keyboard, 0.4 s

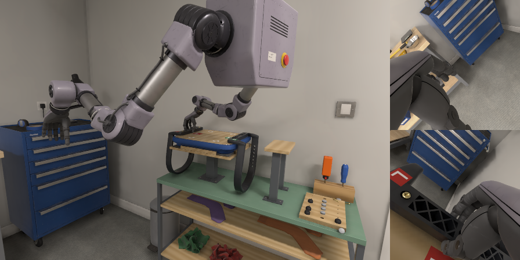R -32 252 1451, 0 100 0, -86 0 52, 33, tips 15 22 124, 23 70 126, 5 70 125, -13 70 121, -32 66 109. L -534 198 847, 0 100 0, 71 0 -70, 96, tips 15 12 123, 26 -105 124, 5 -106 125, -16 -106 122, -40 -102 103. Base. Camera 1263, 0 17 99, 100 -2 0

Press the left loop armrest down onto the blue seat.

R> a4 s2 x15
